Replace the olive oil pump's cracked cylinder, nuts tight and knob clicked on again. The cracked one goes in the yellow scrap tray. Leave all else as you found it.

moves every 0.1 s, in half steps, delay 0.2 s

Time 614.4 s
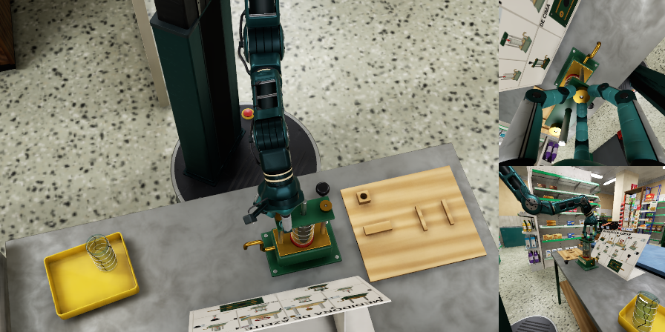C561 R508860420500600500475500597024t500480651i517510651m483510651e499811503

R500500500500392500500
R500500500500386500500
R499500499500386500500
R499500499501392499500t500497501i502501501m500500501
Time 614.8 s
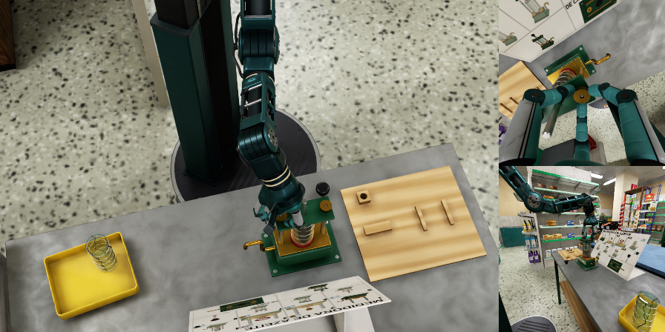C561 R508861420499600500418499557025t500479651i518510651m482510651e496807496

R500498500500432497500t500500501i499499500m501499500
R500498500t500506498i491495496m509495496
Rt500513495i484491492m516491491
R500498500500506500500t500513494i483490491m518490490
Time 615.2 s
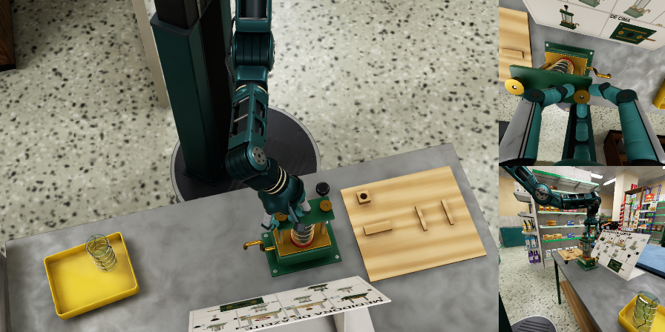C561 R508861420500600500401500510025t500479652i517510651m482510652e494801488

R500498500501544501500t500506497i489494494m511494494
R499498499501588501500m510494495
R500498500500610500500m511494495
R500498500497614500500t500508497i488493494m513493494
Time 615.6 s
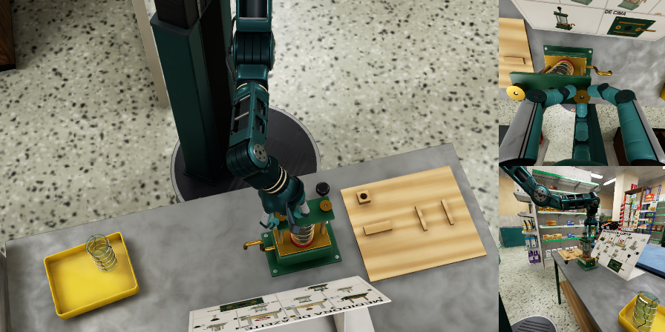C561 R508861420499600501408499540022t500481651i516509651m483510651e495805493

R500498500499614501500t500510496i486492493m515492492
R500498500500606500500t500508497i489493494m512493494
R500498500499566499500t500502499i496498498m504498498
R500498500497516500500t500499500i501500500m499500500
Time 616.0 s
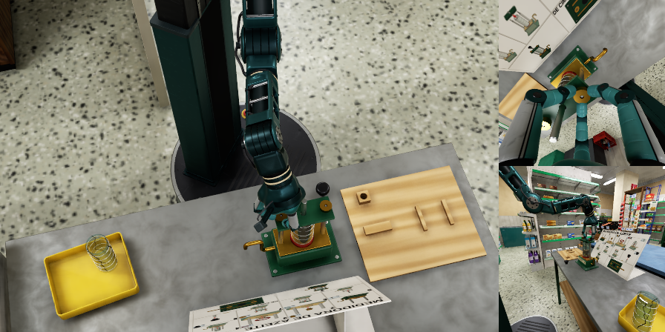C561 R508861420500600501457499590022t500481651i516509651m483510651e498810501

R499500501499458501500
R499500501501414501500
R499500501501392501500
R500500500501388499500
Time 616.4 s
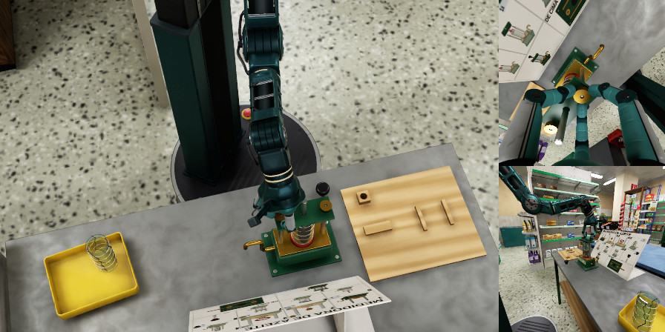C561 R508860420499600500447499585025t500479651i518510651m482511652e498810501

R500502500501386499500
R500500500501392499500t500498501i500500501m499501501
R500498500500432497500t500500501i499499500m502499499
Rt500506498i491495496m509495496
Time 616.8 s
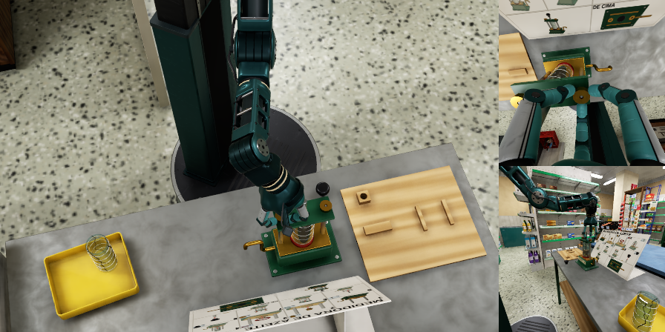C561 R508861420499600500405499530025t500479651i518510651m482511652e495805493

Rt500512494i484491491m516491491
R501498501501506501500t500511495i486492493m514492493
R501498501501544501500t500509496
R501498501500588500500
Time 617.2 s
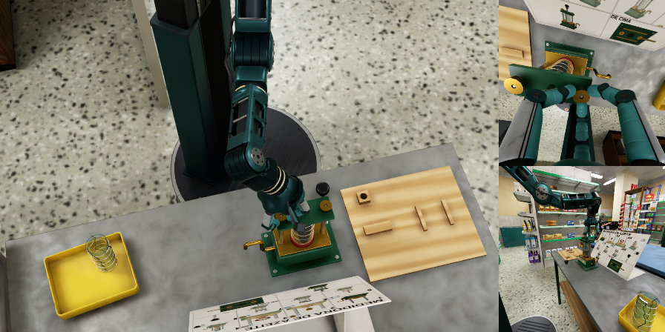C561 R508861420500600500401500511022t500480651i516509651m484509651e494800488

R501498501499610501500
R501498501499614501500t500510495i485492492m515491492
R501498501499614501500t500511495i484491491m516491491
R501498501497606500500t500508497i488493494m512493494
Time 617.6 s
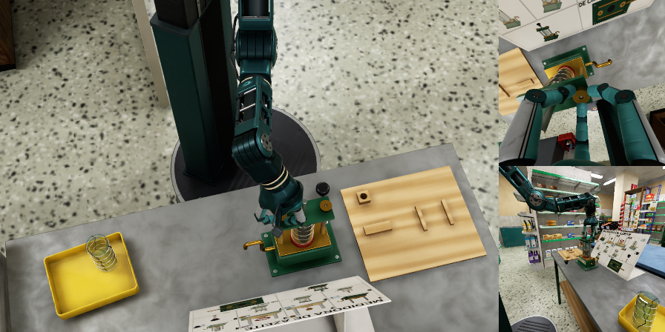C561 R508861420499600501432499573022t500480651i516509651m484509651e496809498

R501498499497566500500t500503499i496498498m504498498
R501498499497518500500t500499500i501500500m499500500
R500498500500460500500
R500500500501414501500
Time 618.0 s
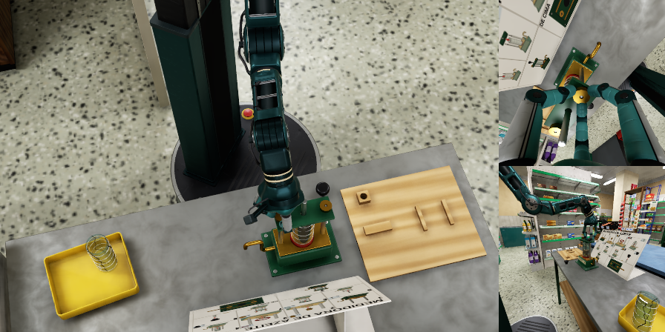C561 R508861420500600500474500597024t500480651i518510652m483510651e499811503

R500500500501392501500
R500500500500386500500
R499500499499386499500
R499500499500392497500t500498501i501501501m500500501
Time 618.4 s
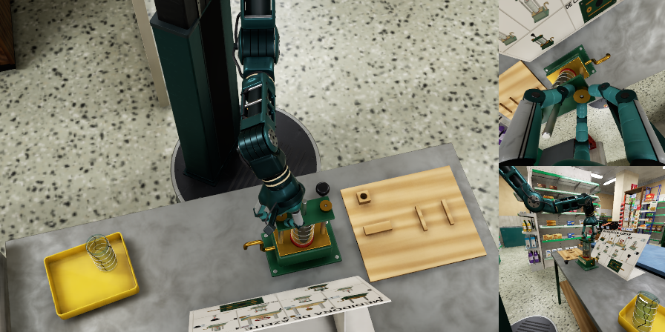C561 R508861420499600500418499557025t500479651i518511652m482510651e496807496

R500500500501432499500t500500501i498499499m501499500
R500498500t500506498i491495496m508495496
Rt500512495i484491492m516491492
R500498500500506500500i486492493
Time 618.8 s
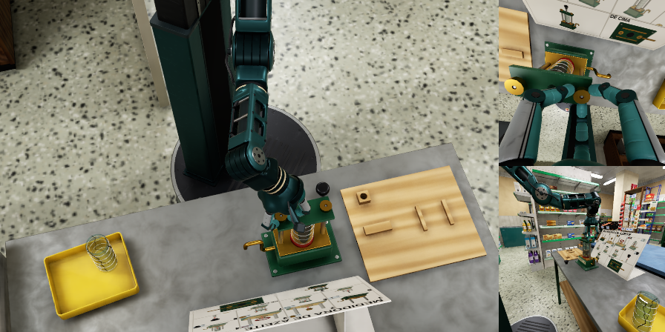C561 R508861420500600500401500510026t500478652i518510652m482511652e494801488

R500498500500544500500t500507497i489494495m511494495
R500498500500588500500
R500498500500610500500
R500498500499614501500t500508496i488493493m513493493
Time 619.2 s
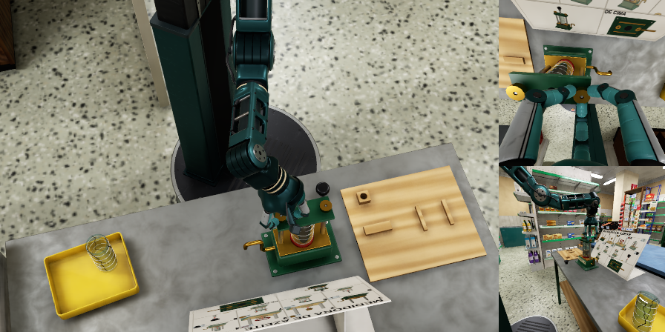C561 R508861420500600500405499531022t500481651i516509651m483510651e494802490

R500498500499614501500t500510495i486492492m515492492
R500498500497606500500t500511495i484491491m516491491
R500498500499568499500m516491491
hold
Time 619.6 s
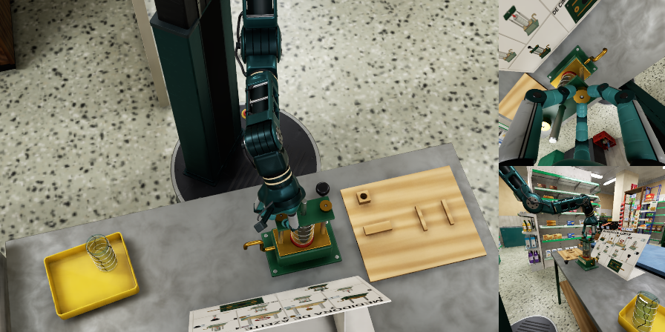C561 R508861420500600501457499590022t500481651i516509651m483510651e498810501

R500498500500504500500t500508497i487492493m513493493
Rt500506498i489494495m511494495
Rt500504498i492496496m508496496
Rt500502499i497498499m503498499
R500498500500490500500t500500499i500500499m500500499
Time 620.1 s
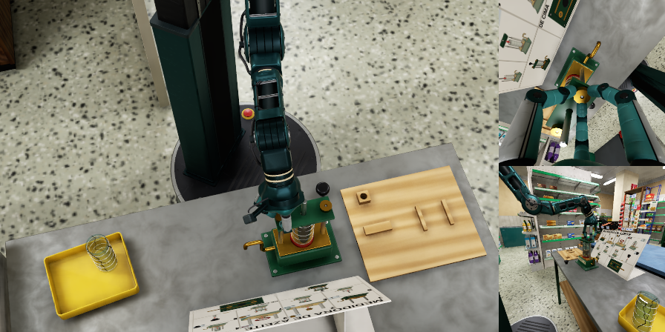C561 R508861420500600500476500597022t500481651i517510651m483510651e499811503

R499498501501454501500t500499500i501500500m499500500
R499500501501414501500
R499500501500392500500
R500500500500388497500
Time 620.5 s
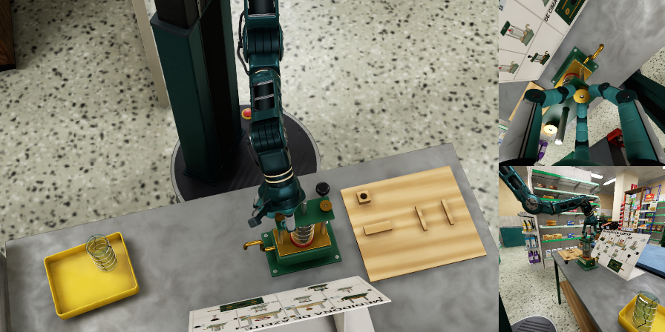C561 R508860420499600501447499585026t500479651i518510651m482510652e498810501

R500500500501386499500t500502499i499499499
R499500499500394500500t500498501i499500501m501500501
R501498499499434499500t500501500i498499500m502499500
R500500500500476497500t500506498i491495496m509495496
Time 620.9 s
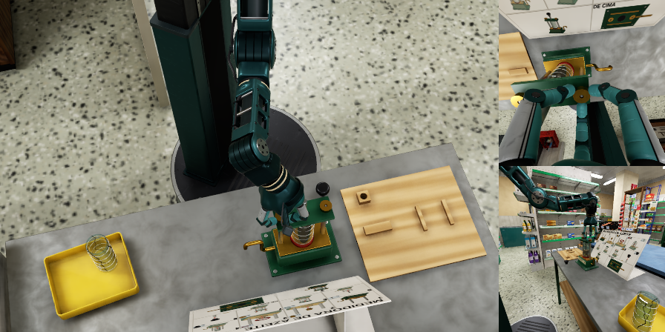C561 R508860420499600500405499530026t500479651i518510651m482510652e495805493

R499500501501496499500t500513494i484491491m516491491
R500500500500506500500t500511495i486492492m514492492
R500498500501544501500
R500498500501588501500i486492492m514492492
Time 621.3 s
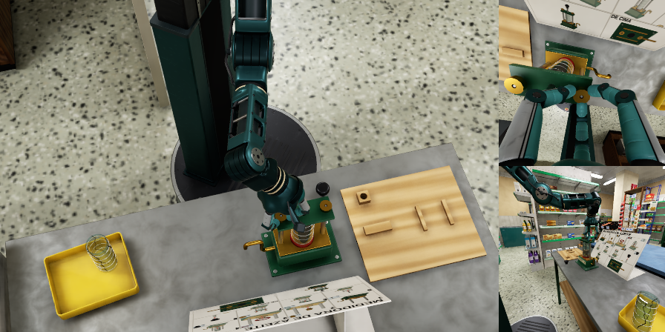C561 R508861420500600500401500512022t500481651i517510651m484509651e494801488

R500498503499610501500
R500498503497614500500t500511495i484491492m516491491
R501498501499614501500
R501498501500606500500t500509496i488493494m512493494
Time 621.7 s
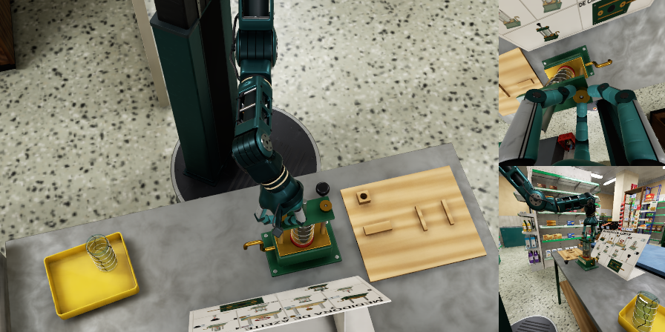C561 R508861420500600501432499574022t500481651i516510651m484509651e496809499

R500498500497566500500t500503499i496498498m504498498
R500498500499518501500t500499500i501500500m499500500
R501498501501458501500
R500500500501414501500
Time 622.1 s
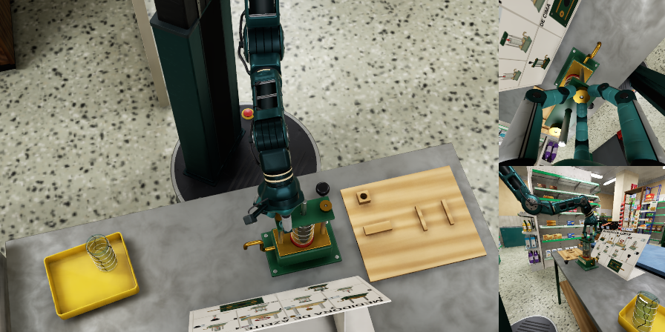C561 R508861420500600500474500597024t500480651i517510652m483510652e499811503

R500500500500392500500
R499500501499386499500
R499500499500384497500
R500500500501394499500
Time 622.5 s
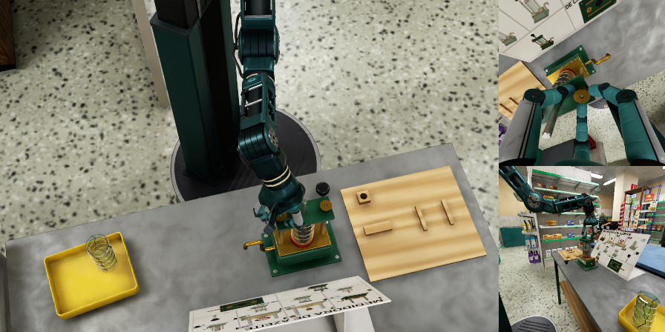C561 R508861420499600500418499557025t500479651i518511652m482510651e495807496

R500498500501432499500i499499499
R500498500
R500498500500496500500m502499499
hold
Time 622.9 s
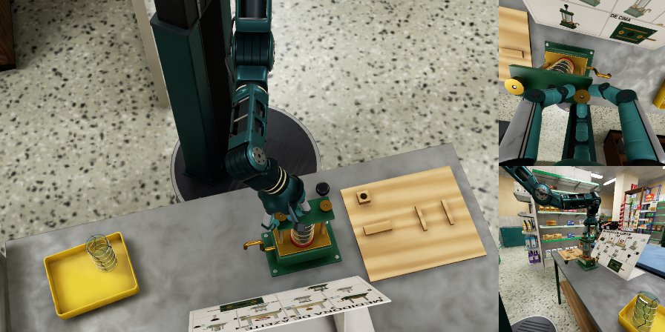C561 R508861420500600500400500510025t500479651i518510651m482510652e494801488

Rt500500501i502501501m499501501
Rt500502501
R500500500500504500500i502501501
R500500500500522500500t500504501
R499502501500544500500t500508496i488493495m512493494
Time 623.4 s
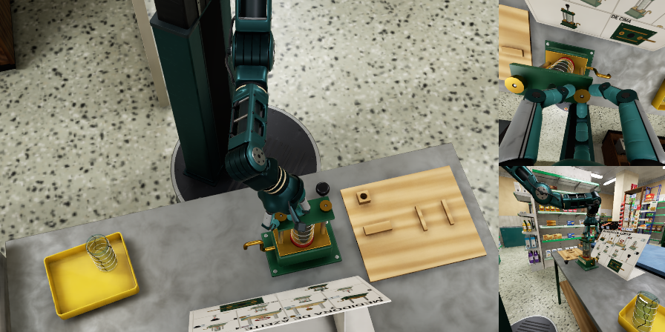C561 R508860420500600500400500510027t500480652i519511652m481511652e494800488

R499500501500556500500t500515492i480488489m521488488
R497500500500558500500t500516490i479488487m522487487
R499500499500556500500t500519489i476486484m523487485
R497500500499554501500t500522488i472484481m526485482
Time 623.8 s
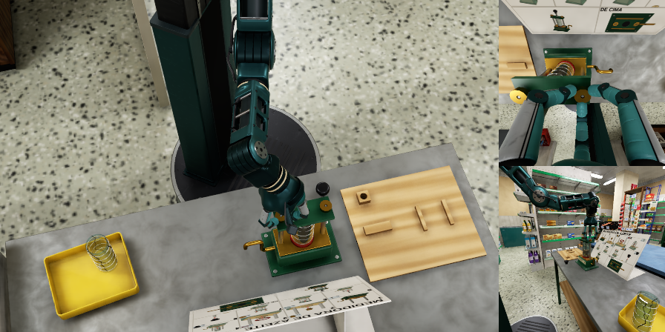C561 R508861420500600500408500540021t500482652i517510651m484509651e495805494

R497498500499542501500t500525486i469482478m530483478
R497498500500528500500t500527483i466480473m533481474
R497498500500520500500t500530480i463478469m535479470
R497498500500520500500
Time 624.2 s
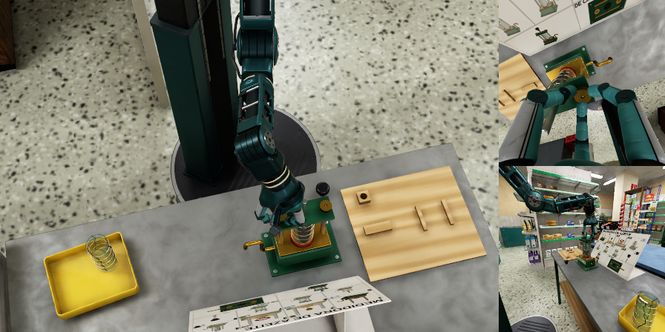C561 R508861420500600500425500566020t500482651i517510651m485509651e496808498

R497498500499520501500i463478468
R497498500499518501500t500529481
R499500501500494500500
hold
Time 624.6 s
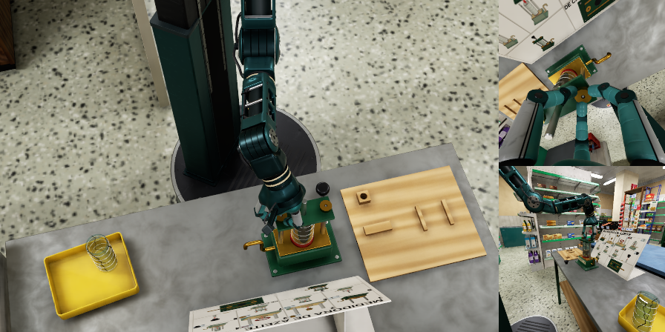C561 R508861420500600500436500577019t500483651i517510651m485509650e497809499

R499498501501494499500
hold
hold
Rt500518490i475485484m523487485
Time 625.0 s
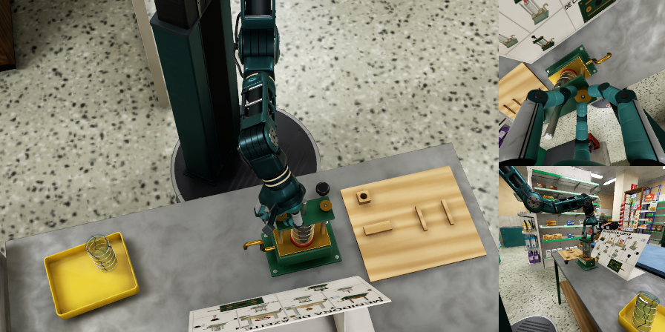C561 R508861420500600501434500575019t500483651i517510651m485508650e497809499

Rt500503498i495497498m504497498
Rt500499500i501500500m499500500
Rt500499500
Rt500499500i501501500m499501500
Rt500499500i502501500m499501500
Rt500494500i505503500m494504500
Rt500492501i506503501m492504501
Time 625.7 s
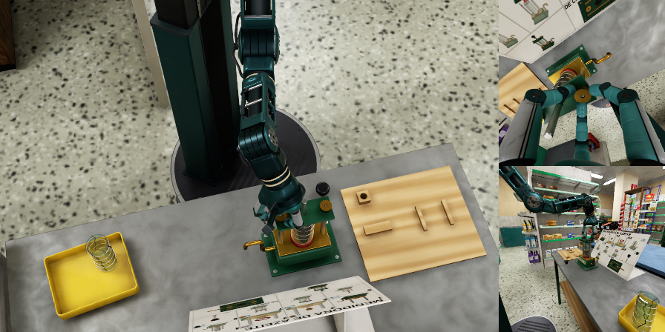C561 R508861420500600501434500575026t500479651i520511651m483510651e497809499

R500500500i504502501
hold
hold
hold
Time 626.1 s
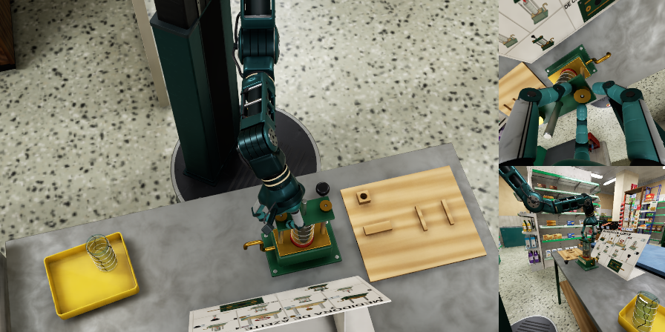C561 R508861420500600501434500575040t500472652i524514652m476514652e497809499

R500472500
R501442501
R505416507
R514410521499496501500
R533438550500492500500
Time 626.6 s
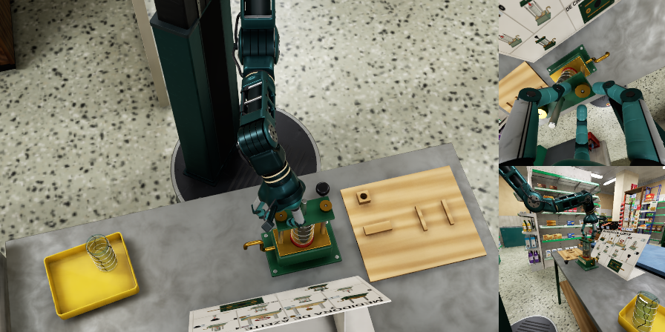C561 R508855420500600500434500575040t500472652i524514652m475514652e497809498

R552476579500488500500
R563502594501486501500
R564514595503486500500t500499500i501500500
R563524594501486499500
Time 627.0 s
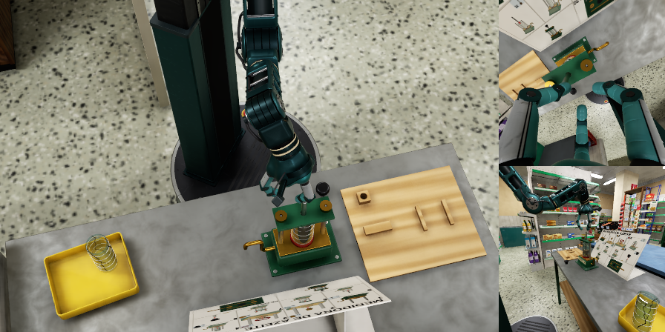C561 R516842432500600499429501571040t500472652i524514652m475514652e500814507

R560532591501486499500t500498500i502501500m498501500
R554550583503488500500
R547568570503490500500t500497500i503502500m497502500
R535588554500492500500
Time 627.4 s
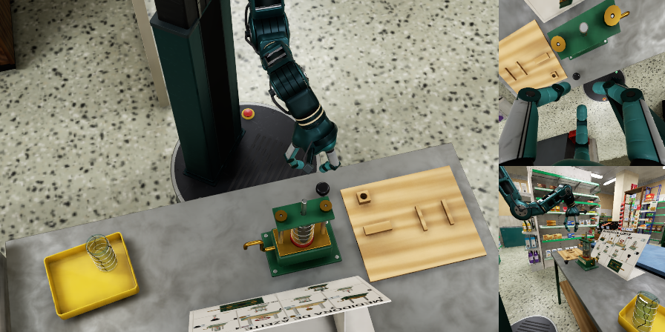C561 R529847452500600499423500563043t500470652i526515652m474515652e502820523

R523600535500494500500t500497500i503502500m498501500
R511608518t500497500m497501500
R504610504t500497500i502501500
R500612500t500497500i503502500m497502500
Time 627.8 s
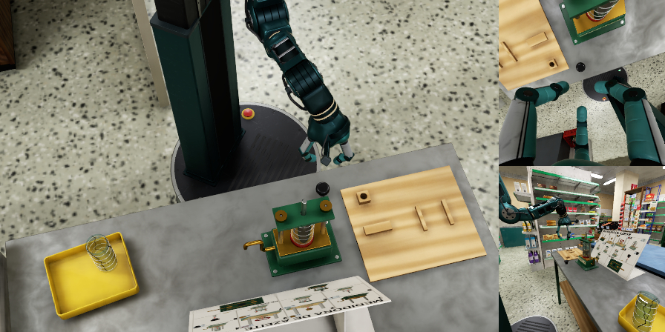C561 R535866462499600500420499559049t500467652i529516652m472516652e501822534

R500606500
R500592500t500498500m498501500
R500576500
R499556499
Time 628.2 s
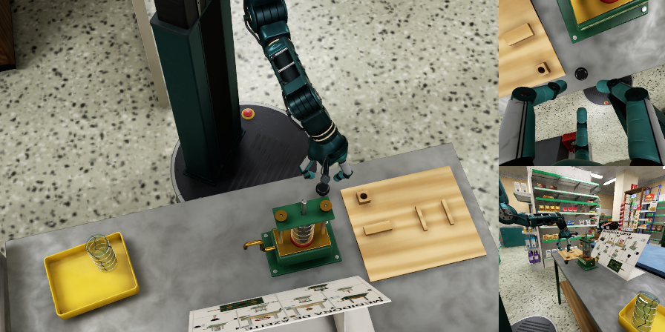C561 R535889462499600501419499559056t500464652i531518652m469518652e501822534

R500540500499500499500
R500520500
R500506500
hold
